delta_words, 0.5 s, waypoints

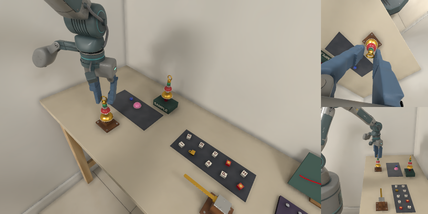R -167 376 441, 0 100 1, -99 -1 12, 27. Camera 503, 7 66 74, 99 -10 0

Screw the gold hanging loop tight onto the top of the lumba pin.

R right 2 near 2 ccw 10 close 13
